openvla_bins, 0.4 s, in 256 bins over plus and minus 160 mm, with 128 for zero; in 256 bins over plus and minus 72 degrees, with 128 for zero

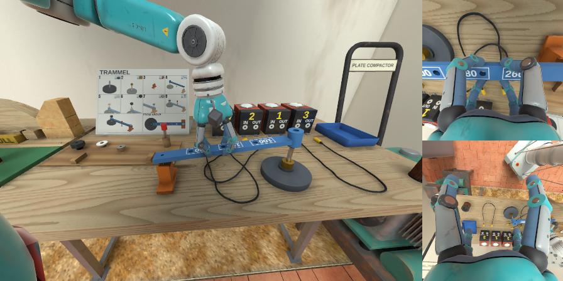R 420 -135 -37, 0 88 47, -81 -28 52, 126, tips 0 -73 123, 72 0 123, 0 72 123, -72 0 123. L 13 17 345, 13 87 48, -64 44 -63, 42, tips 0 27 122, 27 0 122, 0 -28 122, -28 0 122. Base. Head 36 28. Camera 279, 0 -88 -47

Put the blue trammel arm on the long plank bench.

128 128 128 128 128 128 255 128 128 128 128 128 128 128 128 128 128 128 128 128 133 131 128 126 132 55 128 128 128 128 127 128 128 128 128 128 127 128 128 128 128 128 128
